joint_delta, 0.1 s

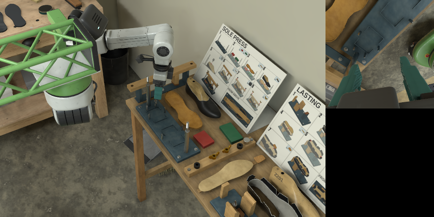R joints -72 81 82 109 -82 -106 2, 716 147 203, -5 9 -100, -61 -79 -4, 65. Torso joints 423. Base. Camera 112 -933 1302, 36 62 -70, 87 -50 0

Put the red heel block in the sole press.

R570504534456517531564500 B500500500
